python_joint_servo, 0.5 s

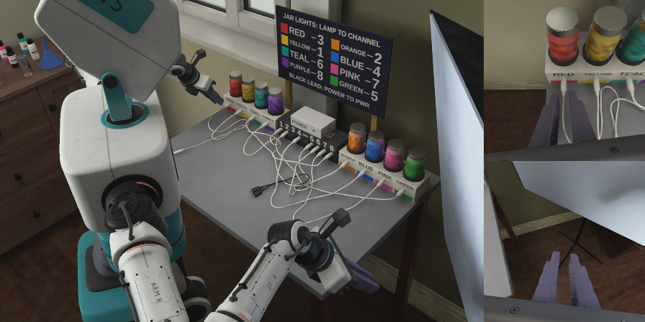R joints 103 88 -108 134 55 -60 -124, 471 -350 952, 65 0 -76, 0 -100 0, 17. L joints 82 111 -103 112 58 -42 -126, 370 620 859, 50 28 -82, 57 -82 7, 16. Torso joints 345. Base. Camera 120 -908 1801, 16 77 -62, 96 -27 -9
right.servo_j([1.797, 1.536, -1.879, 2.334, 0.955, -1.048, -2.168])
right.gripper.move(0.017)
left.servo_j([1.432, 1.930, -1.804, 1.957, 1.011, -0.736, -2.196])
left.gripper.move(0.016)
torso.move(0.345)
base.move(0.000, 0.000, 0.000)

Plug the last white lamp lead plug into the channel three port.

right.servo_j([1.798, 1.537, -1.877, 2.334, 0.958, -1.049, -2.169])
left.servo_j([1.502, 1.834, -1.698, 1.903, 1.331, -1.214, -1.575])
